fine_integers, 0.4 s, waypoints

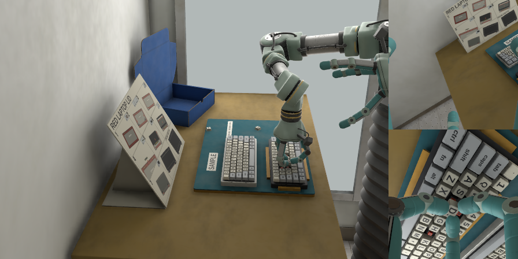R 395 -232 50, 0 0 -100, 85 -52 0, 14, tips 0 -14 132, 13 7 133, -14 7 133. L 483 41 402, 68 -63 -37, -67 -74 5, 142, tips 0 82 147, 71 -41 147, -71 -41 147. Camera 1205 839 802, -38 -82 -43, -90 43 -2
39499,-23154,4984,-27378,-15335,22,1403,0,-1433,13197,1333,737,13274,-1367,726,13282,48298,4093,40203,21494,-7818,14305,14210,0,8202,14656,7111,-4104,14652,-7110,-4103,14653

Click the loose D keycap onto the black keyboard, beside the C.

39577,-23059,4265,-27448,-15184,22,0,0,-1026,13021,545,343,12693,-537,355,12695,48347,4128,40173,21511,-7805,14283,14210,0,8202,14656,7111,-4104,14652,-7111,-4104,14652
